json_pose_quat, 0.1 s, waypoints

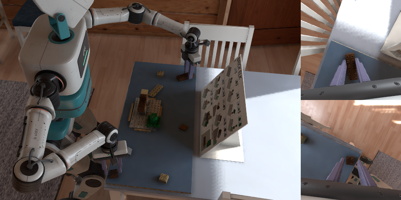R 273 -332 54, 0 1 -100, -98 -21 -1, 46. L 614 287 31, 0 0 -100, 44 -90 0, 30. Base. Camera 438 -1028 1224, -1 68 -73, 100 3 1
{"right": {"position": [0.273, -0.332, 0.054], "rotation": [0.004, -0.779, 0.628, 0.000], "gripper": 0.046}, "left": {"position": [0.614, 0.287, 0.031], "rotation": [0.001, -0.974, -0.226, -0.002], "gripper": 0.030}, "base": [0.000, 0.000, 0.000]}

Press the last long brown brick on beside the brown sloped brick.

{"right": {"rotation": [0.002, -0.775, 0.632, -0.001]}, "left": {"position": [0.600, 0.270, 0.061], "gripper": 0.000}}
